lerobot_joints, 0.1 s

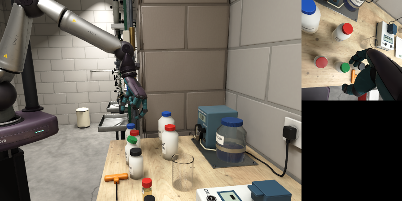R joints -46 26 3 92 -19 54 38, 396 341 204, -32 -25 -91, 89 26 -38, 56, tips 15 11 125, 24 82 125, 6 83 125, -10 40 66, -22 39 60. Torso joints 779. Camera 956 -213 406, -62 76 -20, 78 63 -2
{"j1.pos": -46.2, "j2.pos": 26.3, "j3.pos": 3.2, "j4.pos": 92.4, "j5.pos": -19.0, "j6.pos": 53.9, "j7.pos": 38.3, "grip.pos": 58, "thumb_x.pos": 14.9, "thumb_y.pos": 11.5, "thumb_z.pos": 124.5, "index_x.pos": 23.6, "index_y.pos": 82.2, "index_z.pos": 125.5, "middle_x.pos": 6.0, "middle_y.pos": 82.6, "middle_z.pos": 125.2, "ring_x.pos": -10.0, "ring_y.pos": 40.0, "ring_z.pos": 66.2, "little_x.pos": -21.6, "little_y.pos": 38.8, "little_z.pos": 60.0, "t1.pos": 778.5}

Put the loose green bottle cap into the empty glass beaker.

{"j1.pos": -43.3, "j2.pos": 34.4, "j3.pos": 3.2, "j4.pos": 88.6, "j5.pos": -18.8, "j6.pos": 50.5, "j7.pos": 34.0, "grip.pos": 59, "thumb_x.pos": 15.1, "thumb_y.pos": 11.1, "thumb_z.pos": 124.5, "index_x.pos": 23.6, "index_y.pos": 82.2, "index_z.pos": 125.5, "middle_x.pos": 6.0, "middle_y.pos": 82.3, "middle_z.pos": 125.3, "ring_x.pos": -10.0, "ring_y.pos": 40.0, "ring_z.pos": 66.3, "little_x.pos": -21.3, "little_y.pos": 38.8, "little_z.pos": 60.1, "t1.pos": 778.6}
